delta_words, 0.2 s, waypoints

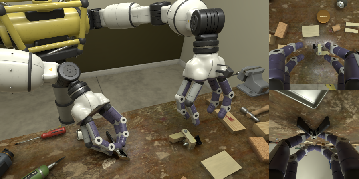R -50 584 433, 59 64 -48, 63 0 78, 26, tips 29 -26 234, 29 26 233, -29 10 228, -29 -10 228. L 286 468 502, 12 94 -32, -94 0 -34, 89, tips 29 58 235, 29 -57 234, -29 -58 234, -29 58 235. Camera 1534, 2 58 81, 100 -4 0

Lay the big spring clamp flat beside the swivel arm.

R up 7 tipaway 0 close 15t500524491i500466486m500483492r500517492 L right 7 up 13 away 27 open 1t500500500i500500500m500500500r500500500
